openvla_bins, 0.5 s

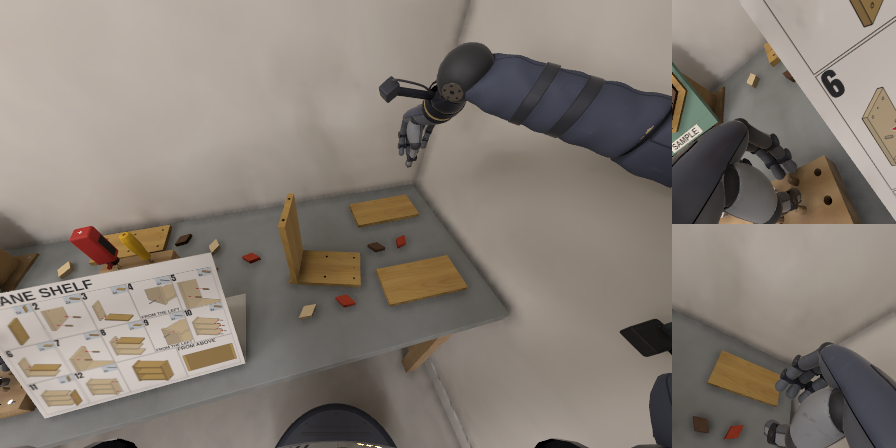R 164 -159 558, 0 68 73, -3 -73 68, 31, tips 15 23 124, 21 70 126, 4 70 125, -13 70 121, -28 72 110. L -729 330 530, 0 68 73, 34 69 -64, 15, tips 15 -31 125, 23 -62 125, 6 -62 125, -10 -40 66, -21 -39 59. Base. Head 0 47. Camera 672, 0 -68 -73

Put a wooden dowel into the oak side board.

128 128 128 128 128 128 85 128 128 128 128 128 128 128 128 128 128 128 128 128 128 128 128 132 132 128 128 128 40 128 128 128 128 128 128 128 128 128 128 128 128 128 128 128 128 128 128 128 128
